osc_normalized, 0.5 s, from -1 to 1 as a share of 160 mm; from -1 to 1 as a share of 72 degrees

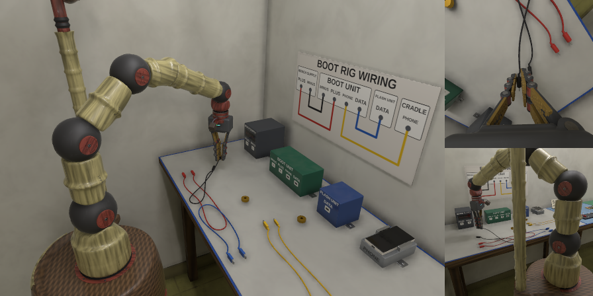R 390 456 898, -1 1 -100, -95 33 1, 10. Base. Camera 413 -717 1529, -1 89 -45, 100 0 -2

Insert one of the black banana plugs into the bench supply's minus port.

[0.396, 0.199, 0.038, -0.002, 0.001, -0.378, 1.00, 0.000, 0.000, 0.000]
